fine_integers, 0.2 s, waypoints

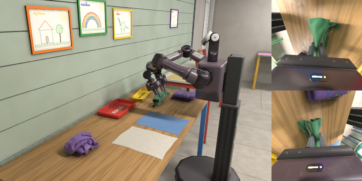R 449 -80 873, -47 16 -87, -88 0 48, 15. L 450 36 874, -48 -16 -87, 88 0 -48, 16. Base. Camera -280 1641 1486, 49 -82 -31, -86 -51 0
44936,-8029,87319,19514,-20375,-6665,1542,45021,3588,87373,-19569,-20318,6706,1554,0,0,0

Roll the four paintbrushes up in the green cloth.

44010,-7988,87209,18865,-19814,-7532,1388,44100,3615,87266,-18836,-19753,7397,1362,2,-1,0
